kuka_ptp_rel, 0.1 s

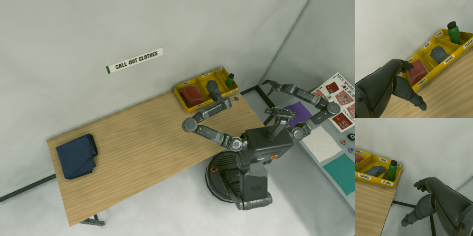R joints 124 71 -114 121 75 -45 58, 487 -230 232, 14 32 -94, 98 9 17, 96, tips 15 -9 124, 21 103 125, 4 102 125, -12 103 122, -28 102 104. L joints 119 62 -95 134 66 -86 80, 429 228 253, 13 2 -99, -98 -15 -14, 96, tips 15 12 123, 21 -105 124, 4 -106 125, -13 -106 122, -28 -104 103. Torso joints 257. Base. Camera -429 754 1736, 45 -12 -88, -18 -98 4

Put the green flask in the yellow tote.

R: PTP_REL {A1 0.09, A2 0.14, A3 0.10, A4 0.39, A5 -0.11, A6 -0.23, A7 0.26}
R: SET_thumb({thumb_x 0.0, thumb_y -1.7, thumb_z -0.3})
R: SET_middle({middle_x 0.0, middle_y 1.0, middle_z 0.4})
R: SET_ring({ring_x -0.4, ring_y 1.1, ring_z 0.0})
R: SET_little({little_x 0.0, little_y 0.9, little_z -1.2})
L: PTP_REL {A1 0.11, A2 0.56, A3 0.14, A4 0.52, A5 0.18, A6 -0.14, A7 -0.11}
L: GRIP(95.6)
